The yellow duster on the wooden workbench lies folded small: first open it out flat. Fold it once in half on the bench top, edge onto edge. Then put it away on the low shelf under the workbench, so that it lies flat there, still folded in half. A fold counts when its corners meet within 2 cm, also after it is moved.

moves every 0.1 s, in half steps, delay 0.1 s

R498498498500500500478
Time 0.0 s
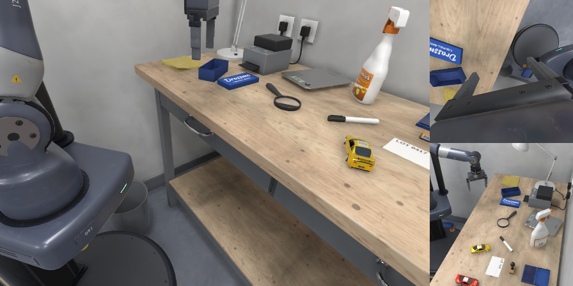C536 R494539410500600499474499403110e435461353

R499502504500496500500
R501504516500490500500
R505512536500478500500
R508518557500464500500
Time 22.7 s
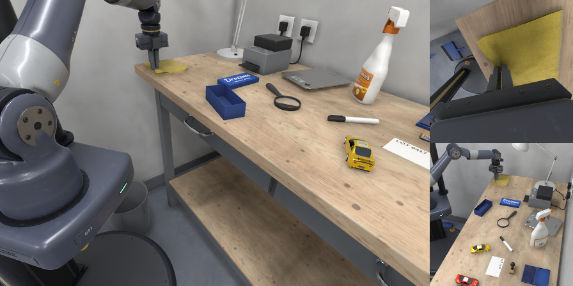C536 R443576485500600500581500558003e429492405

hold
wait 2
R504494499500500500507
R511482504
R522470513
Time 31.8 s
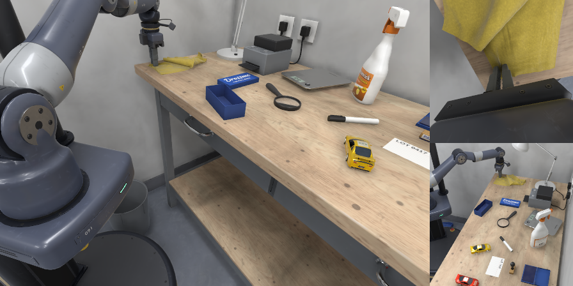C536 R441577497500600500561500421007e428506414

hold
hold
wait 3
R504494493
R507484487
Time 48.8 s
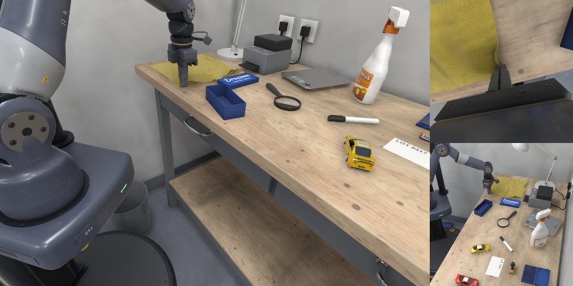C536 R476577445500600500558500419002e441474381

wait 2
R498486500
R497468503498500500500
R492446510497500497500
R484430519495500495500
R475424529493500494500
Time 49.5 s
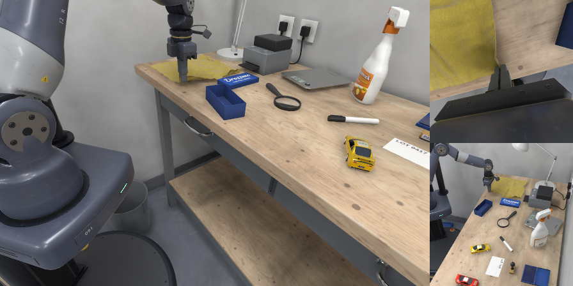C536 R475570446501600499558498418002e440473380

R469430538493500496500
R461440547495500497500
R456450554495500497500
R452464559495500497500
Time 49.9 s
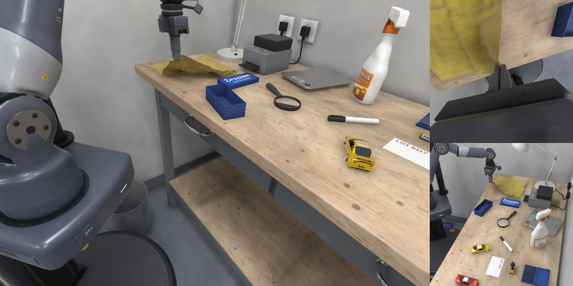C536 R469555455505600494558492419002e435473383

R450474563495500495500
R447486566495500495500
R447500566495500497500
R449518565495500497500
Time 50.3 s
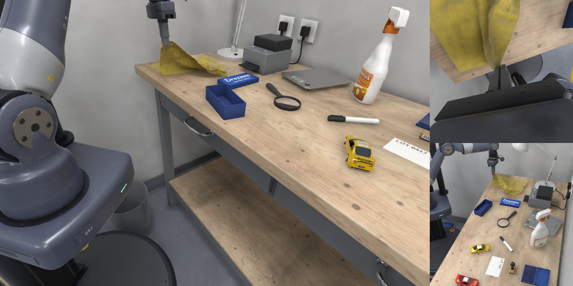C536 R457549471508599489557486419002e431484397

R450530563495500495500
R452540559495500495500
R458550554495500495500
R466560544495500495500
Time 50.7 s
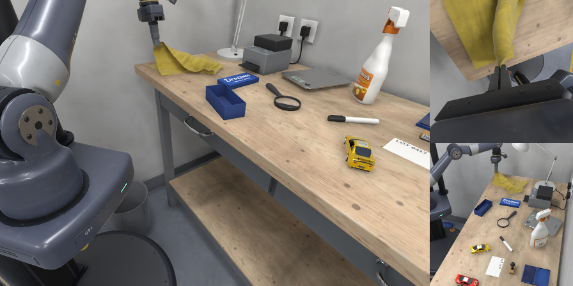C536 R447555483511598485557481420002e427496408

R472566533
R481560522498500498500
R489548514498500498500
R494536507498500498500
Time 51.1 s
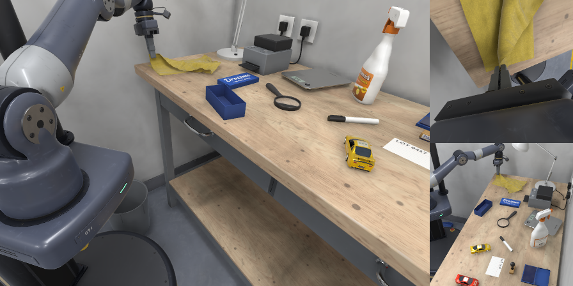C536 R441569492514597482556477420002e424512418

R498526502498500498500
R498514500
R500504498
hold
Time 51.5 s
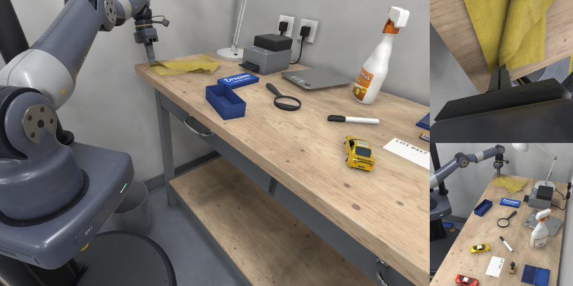C536 R440575493516597481556475421002e423517420

hold
hold
hold
R503500497
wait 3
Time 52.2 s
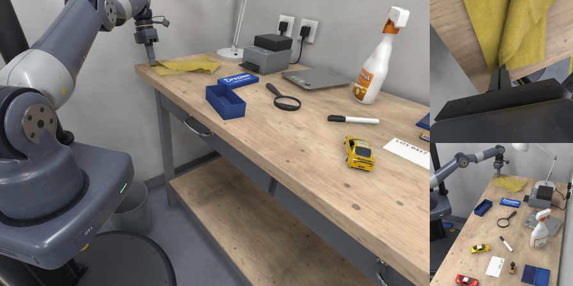C536 R440575493516597481556475421002e423517420

R501498496500500500522
R501496496
R500484498502500498500
R501470496504500499500
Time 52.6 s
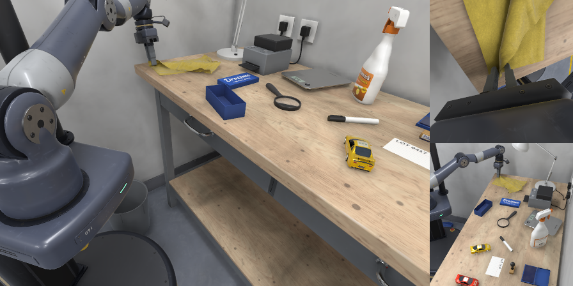C536 R440575493516597481556475421021e423517420

R508450493506504501500
R522440491506508501500
R551454482508518502500
R577478474509530504500
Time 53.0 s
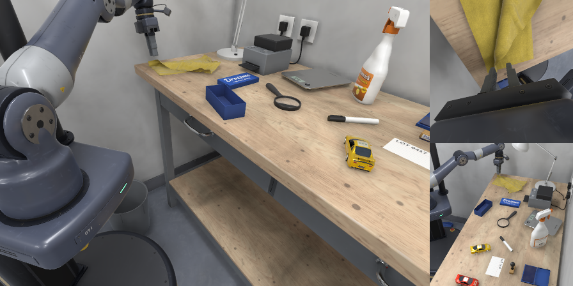C536 R444564492515598484552479417024e424512417

R593490469513536505500
R595496469516536503500
R595496469514536503500
R593496469511536504500
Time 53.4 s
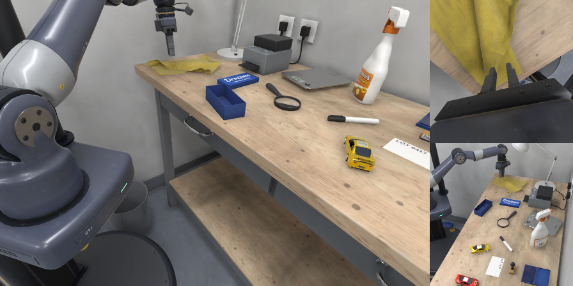C536 R463562486509599491529489405024e435501410

R595496469509536506500
R595496469509536506500
R592498473509534506500
R584496473507530504500
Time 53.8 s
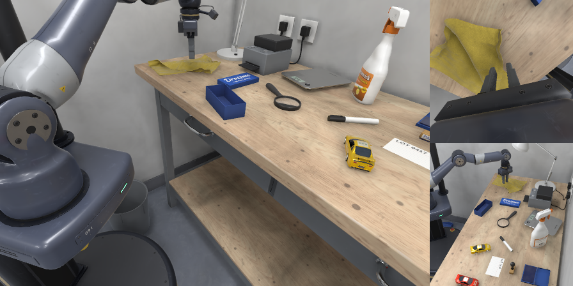C536 R484562479502600496502496400024e446499405

R560498480505522503500
R535498487504514501500
R516498493502508500500
hold
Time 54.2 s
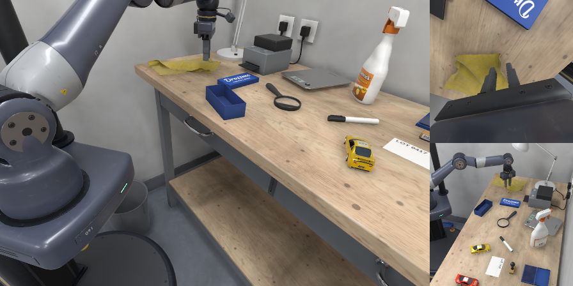C536 R496562476500600500487500401024e453500402

hold
hold
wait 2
R496498499
hold
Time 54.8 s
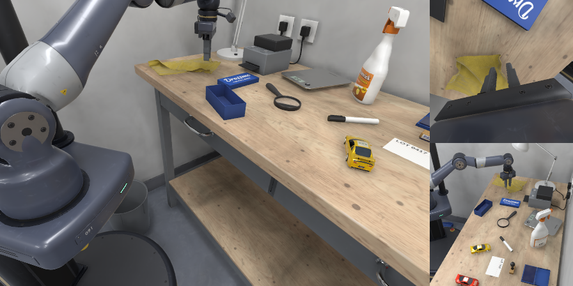C536 R496562476500600500486500401024e454500402

hold
hold
R498506500500508500510
R498514500500516500500
R498524502500522500500
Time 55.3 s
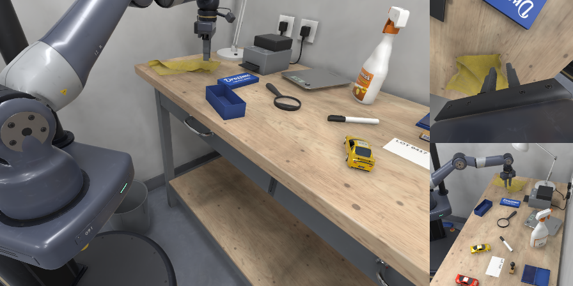C536 R495562476500600500484500401024e454500402

R500530502500524500500
R500530500500520500500
R500530498500512500500
R498528498
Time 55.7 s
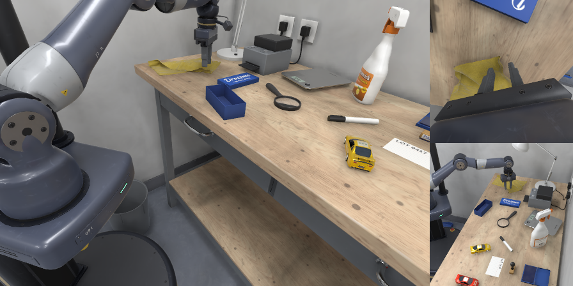C536 R495568477500600500468500405034e454502403

R498528500500502500500
R498522500
R500518498
hold
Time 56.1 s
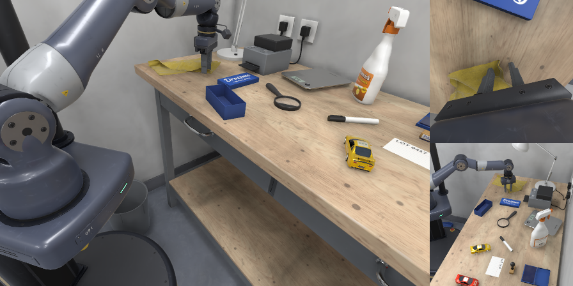C536 R495575477500600499466499406034e454503404

hold
R498498498
hold
R498498498500500500466
hold
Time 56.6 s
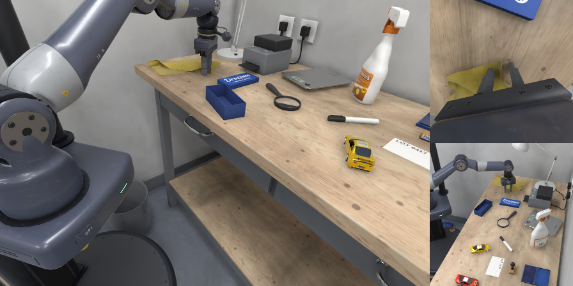C536 R495576477500600500466500406034e454503404

hold
hold
hold
hold
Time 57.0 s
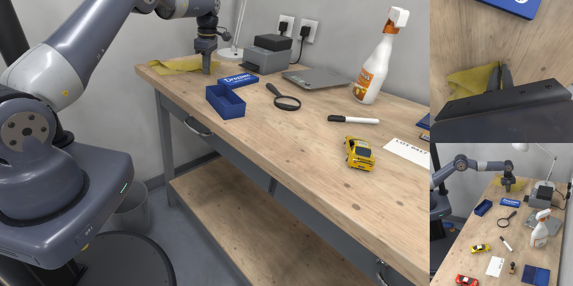C536 R495576477500600499466499406003e454503404

hold
hold
R500488502502498500500
R499474506
R498460510502496498500
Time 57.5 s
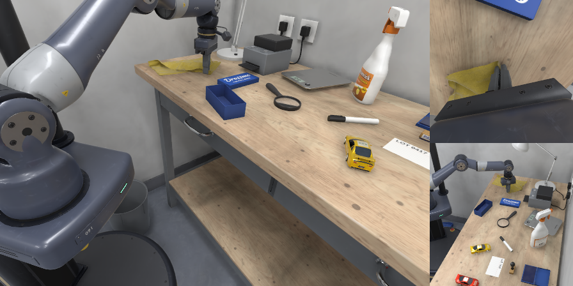C536 R495575477500600500467500406002e454503404

R497454514505492497500
R497452524512488492500
R497454532519484488500
R496462540524480485500
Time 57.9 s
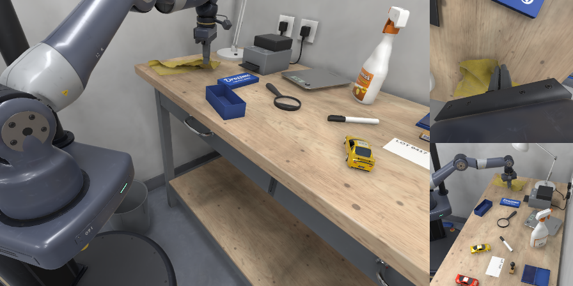C536 R495566481502600505472505404002e453502404

R495472544524480485500
R494482548524478485500
R495488550522476484500
R495492554520476484500
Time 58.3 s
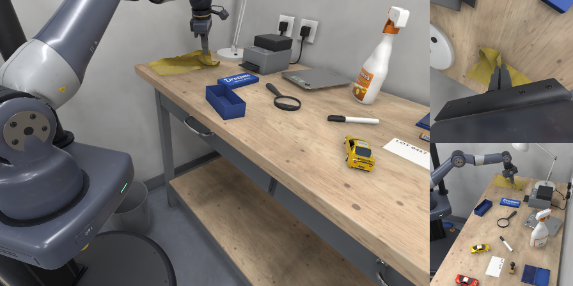C536 R494560491512597523489524404002e449497402

R494496558518476481500
R493500560518474481500
R495504560516474483500
R495516560512474484500
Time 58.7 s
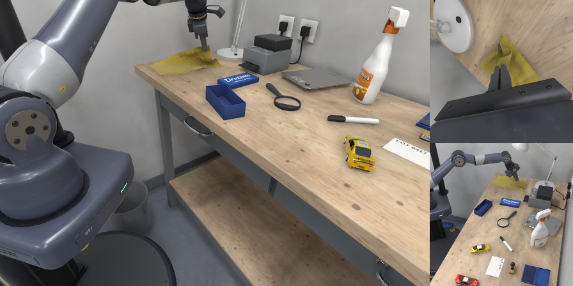C536 R493559504518591538511537408002e447499404

R494530558507476485500
R495538554505478487500
R496540546504480489500
R496538536504484491500
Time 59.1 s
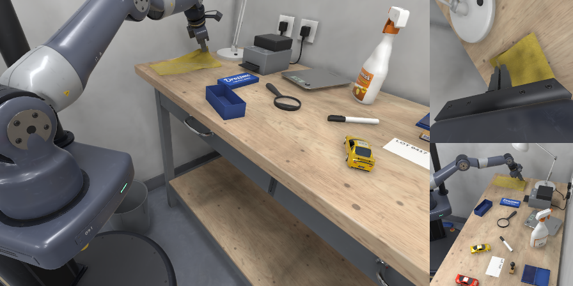C536 R492565517520586547532539414002e447510411

R496530526504488493500
R498522518506492493500
R499518514505494495500
R498512508
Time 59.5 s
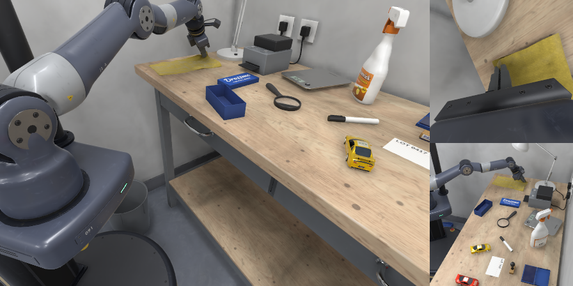C536 R491572524520583551542540419002e448520415

hold
R499496496502500498500
hold
R499496496500500500500
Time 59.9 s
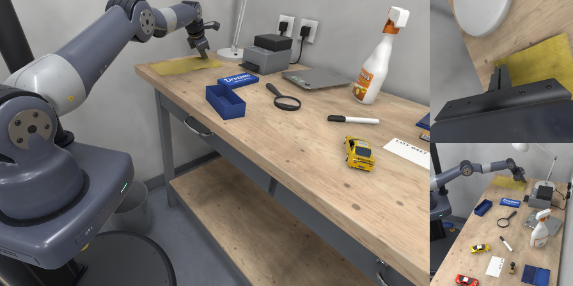C536 R491574525521582553544540420002e448521415

R500500498
hold
hold
hold
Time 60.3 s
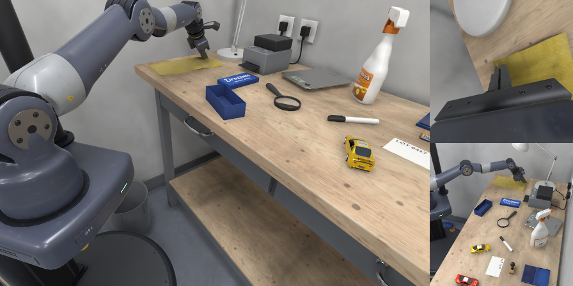C536 R491574525521582553544540420002e448521415

hold
R498498498500500500540
R498496498500500500540
R498496498500500500540
R500496498500500500540
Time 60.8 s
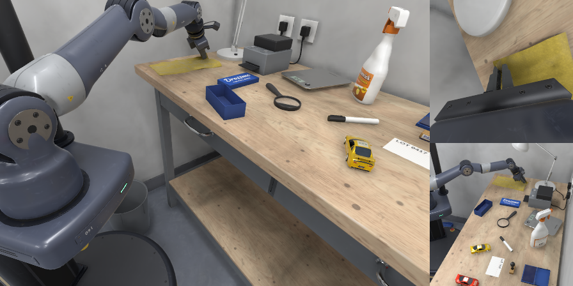C536 R491574525521583552544540420011e448521415

R500498498500500500532
hold
R499502496
hold
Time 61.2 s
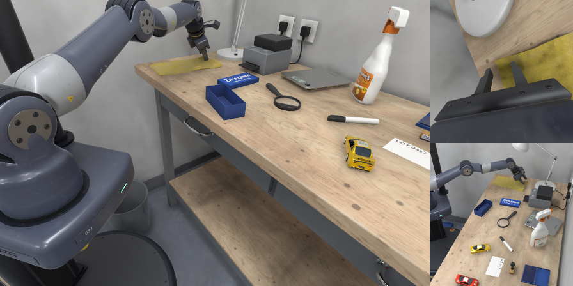C536 R491573525521582553544540420046e448521416

hold
hold
R499500496500500500500
R499488496
R500466490502498500500
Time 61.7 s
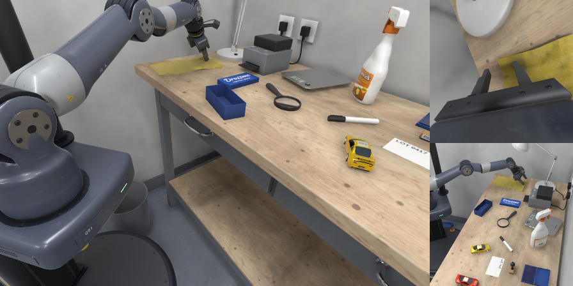C536 R491572525521582553544540420052e447521415

R502444482502494498500
R507440459497486495500
R510456424489472494500
R514470397485462495500
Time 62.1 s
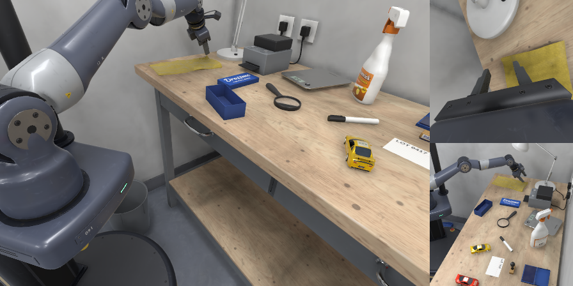C536 R492563521520582553549539422052e448511411

R517478385481458494500
R517482383479458491500
R517482383479456491500
R517484381479456493500
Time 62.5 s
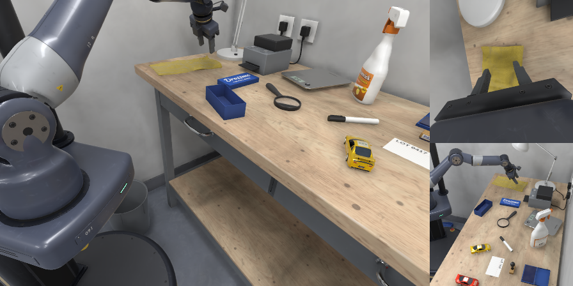C536 R495558497509588547572526436052e450491397

R517486381479456493500
R517488381479456491500
R517492381481456492500
R519498383481458494500
